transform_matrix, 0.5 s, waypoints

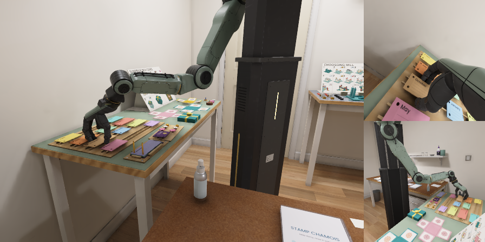R 144 635 24, -1 0 -100, 78 62 -1, 52, tips 20 20 148, 31 91 150, 9 91 149, -13 48 76. Base. Camera -705 721 342, 84 -46 -30, -49 -87 -1
matrix: -0.622 0.783 -0.007 0.144 0.783 0.622 0.000 0.635 0.004 -0.006 -1.000 0.024; gripper: 0.052; thumb: 0.020 0.020 0.148; index: 0.031 0.091 0.150; middle: 0.009 0.091 0.149; ring: -0.013 0.048 0.076
base: 0.000 0.000 0.000

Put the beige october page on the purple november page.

matrix: -0.622 0.783 -0.009 0.106 0.783 0.622 -0.003 0.604 0.004 -0.009 -1.000 0.077; gripper: 0.037; thumb: 0.021 0.030 0.148; index: 0.030 0.085 0.149; middle: 0.008 0.085 0.149; ring: -0.013 0.050 0.070
